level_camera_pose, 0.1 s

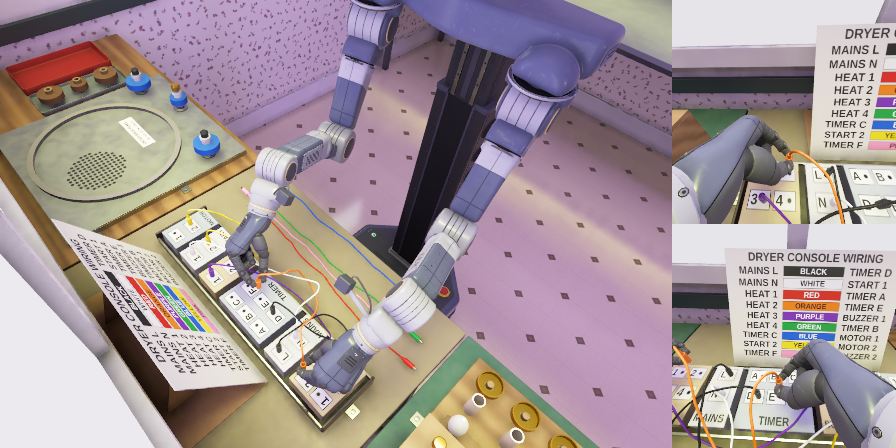R -112 798 485, 29 82 -49, -87 3 -48, 0, tips 14 38 125, 16 58 126, 7 45 63, -10 43 56, -22 41 51. L -3 802 305, -49 83 26, 45 -1 89, 0, tips 14 -38 124, 18 -58 126, 7 -45 63, -10 -43 56, -22 -42 51. Base. Camera 920, 5 78 63, 100 -7 0
R472699371529582451413503452000t500500500i500500500m500500500r500500500l500500500 L499701326451583526545499589000t500500500i500500500m500500500r500500500l500500500 B500500500

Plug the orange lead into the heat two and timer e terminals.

R472706371529582451412502452000t503515495i502485495m500500499r500500501l501500501 L499706326451583525544499590000t503488496i500514495r500500499
